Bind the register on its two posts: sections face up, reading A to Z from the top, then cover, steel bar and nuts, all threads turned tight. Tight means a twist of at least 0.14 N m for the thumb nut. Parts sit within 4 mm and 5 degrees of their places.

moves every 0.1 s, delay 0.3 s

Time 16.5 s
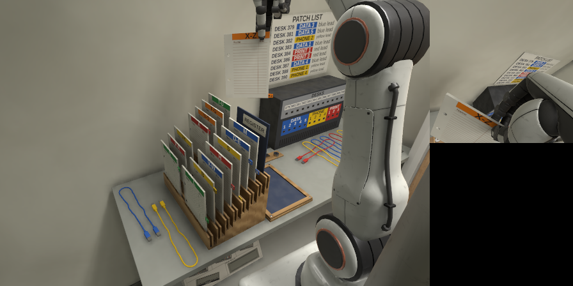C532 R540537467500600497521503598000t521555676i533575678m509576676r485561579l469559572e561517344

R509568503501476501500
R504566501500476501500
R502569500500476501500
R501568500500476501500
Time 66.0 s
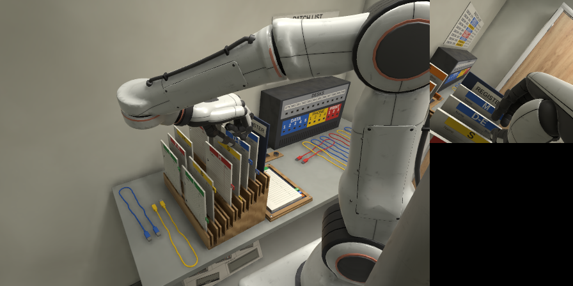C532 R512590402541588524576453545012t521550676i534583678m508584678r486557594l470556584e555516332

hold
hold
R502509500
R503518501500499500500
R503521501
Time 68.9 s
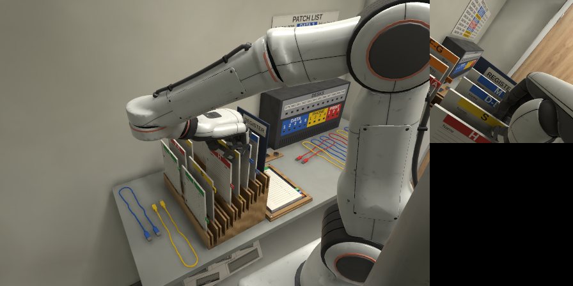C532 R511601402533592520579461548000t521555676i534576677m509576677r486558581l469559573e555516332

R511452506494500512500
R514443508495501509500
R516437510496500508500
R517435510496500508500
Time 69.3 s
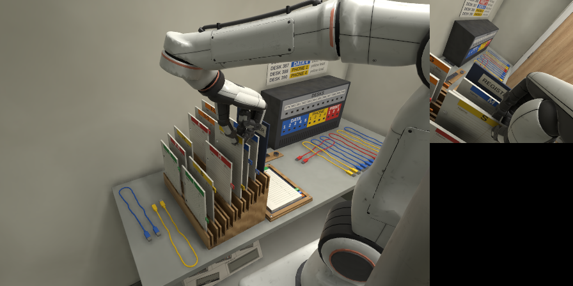C532 R514588403505600503585495552000t520555676i533576677m509576676r486560579l469560572e572516324

R517436511496499507500
R518436514497498505500
R519443522500492501500
R520448531503486497500
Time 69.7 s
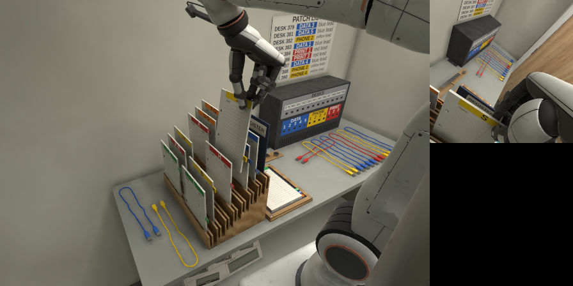C532 R520562407491599495585510552000t520555676i533576677m509576676r485561579l469560572e574516320

R522457539505481494500
R524464546507476493500
R524481550508474494500
R524497551507474496500
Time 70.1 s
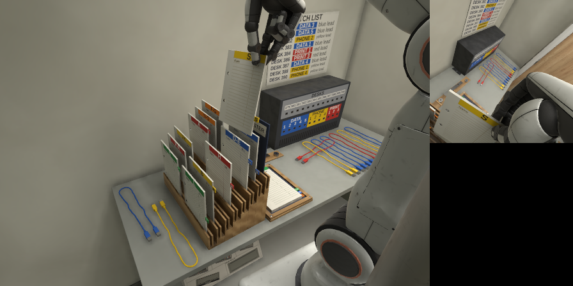C532 R528536416489599492578514561000t520555676i533576677m509576676r485561579l469560572e568516324

R523515551506473498500
R521529548505472500500
R517543542504472501500
R514554536503472501500
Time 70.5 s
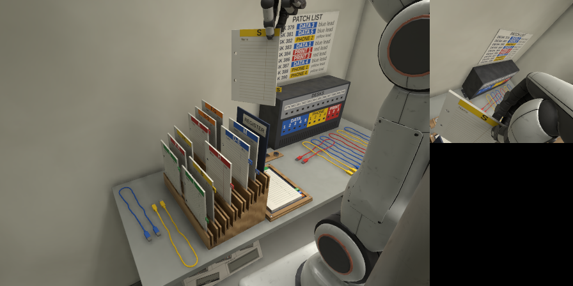C532 R538527437500600497549503587000t520555676i533576677m509576676r485561579l469560572e565515329

R510561528502473501500
R507564523502474501500
R505567518502475501500
R504568515501476501500
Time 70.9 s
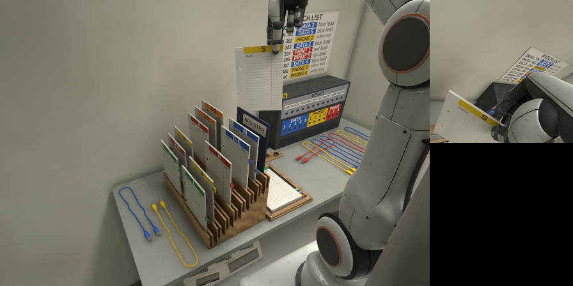C532 R545544456501600499508501600000t520555676i533576677m509576676r485561579l469560572e565515329

R504567513500477501500
R503567512499477501500
R502567511499478501500
R501563510499479501500
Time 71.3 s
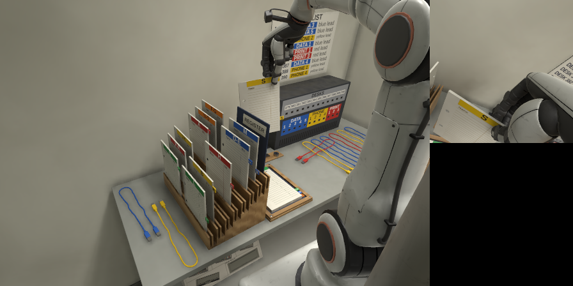C532 R548572465501600499469502595000t520555676i533576677m509576676r485561579l469560572e565516333

R501557507500483501500
R501547504500489501500
R500537501500494500500
R499527499500497500500
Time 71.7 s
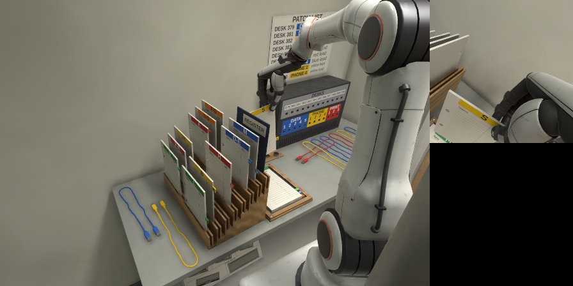C532 R549600471502600497439503579000t520555676i533576677m509576676r485561579l469560572e566518348

R499514498
hold
hold
hold
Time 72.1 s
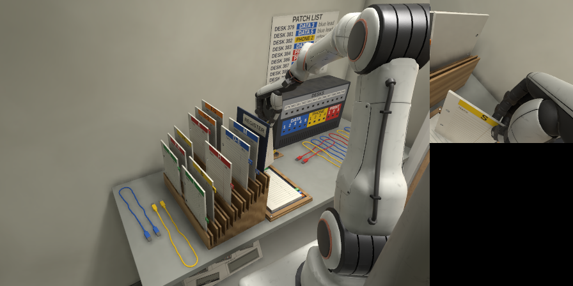C532 R549616473503600498430504571000t520555676i533576677m509576676r485561579l469560572e567520356

R500500499t503527489
Rt502517494i499494498m500495498
R500501499t500503499i500499500m500499500
R500502499498500502500t500499500i500501500m500501500
R502503501493501506500t500499500i500501500m500501500
R505505503487502511500t500499500i500502500m500502500
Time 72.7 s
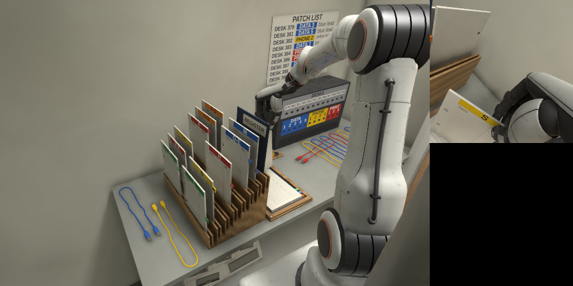C532 R549618472502600498430503572000t520555676i533576677m509576677r485561579l469560572e567520356

R507510504482503516500t500498500i500503500m500502500
R508513505479504520500
R508515505478504521500i500501500
R508516504478503521500m500501500r500500501l500500501
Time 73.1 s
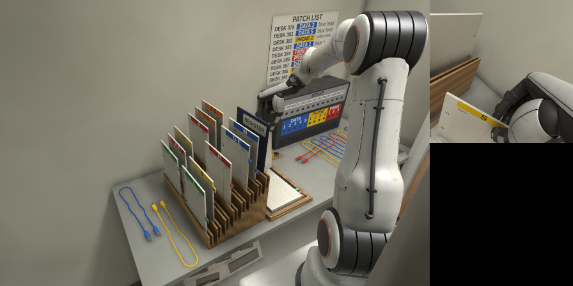C532 R550620472491598484431506572005t520553676i533579677m509579677r485561579l469560572e569523363

R508518503478503522500
R508521502479504522500r501500500
R507524501478504523500m500501500r501499502l500499501
R506525500478503523500
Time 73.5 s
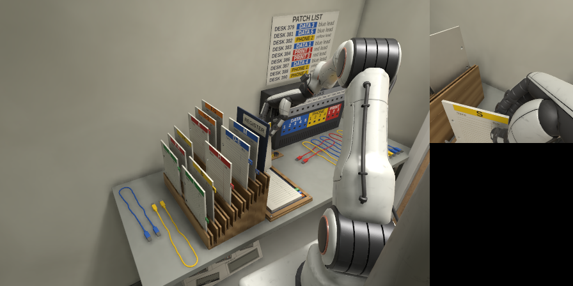C532 R551625473462581454432509573008t520551676i533580677m509580677r486560580l468560572e577536384

R506527500479503522500r499499502l501499501
R505525499481503521500t501504501i501498501m500497501r499498512l502497511
R503520499485502517500i501497501l502497511
R502514499489502512500t501505500i500496500m500496500r500499508
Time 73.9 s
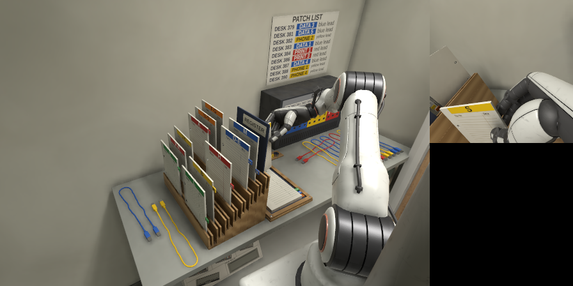C532 R553634473439546435432511573008t520551676i533580677m509581677r487559582l468559574e587558401

R500506498t501502500i500494500m500495500
Rt501509497i499495498m500496498r500500499l500500499
Rt502521493i498492496m499493496r500500496l500500497
R501497499499500499500t503531487i497488494m499489493r500500496l501501496
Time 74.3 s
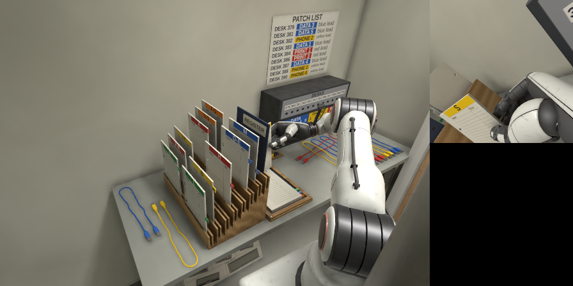C532 R554640473430517431432512572003t521554677i534578679m509578678r486557594l470555585e593579409

R504493499497500497500m499488494r500500496l501501496
R507492497493502494500i497486495m499487494r500500496l501501496
R511495493487504488500t503528489r500501496l501501497
R513498490482506484500r500501496l500501497
